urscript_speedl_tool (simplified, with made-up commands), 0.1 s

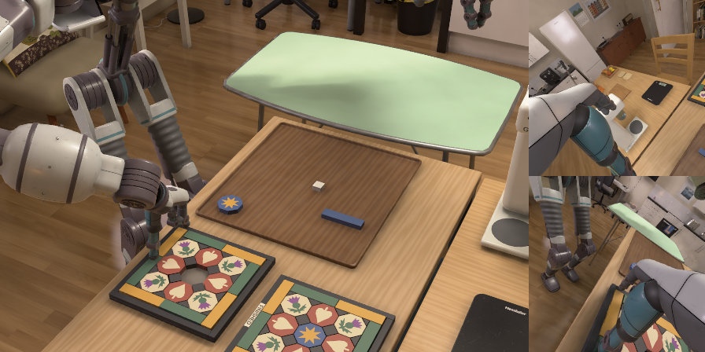R -228 1095 1261, -2 100 -3, 48 4 88, 72, tips 22 -4 154, 22 121 155, 9 55 79. L 370 636 1437, 0 100 0, -65 0 76, 119, tips 22 14 152, 30 -130 154, 6 -130 154. Camera 1135, -1 59 80, 100 1 0

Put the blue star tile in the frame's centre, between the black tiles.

right: speedl(in_tool([0.000, 0.000, -0.015, 0.00, 0.00, 0.00]), a=5)
right: rq_move(101)
right: set_thumb([0.000, 0.000, 0.000])
right: set_index([0.001, -0.018, 0.000])
right: set_middle([0.000, -0.005, 0.069])
left: speedl(in_tool([0.000, 0.000, 0.000, 0.00, 0.00, 0.00]), a=5)
left: rq_move(0)
left: set_thumb([0.000, 0.000, 0.000])
left: set_index([0.000, 0.000, 0.000])
left: set_middle([0.000, 0.000, 0.000])
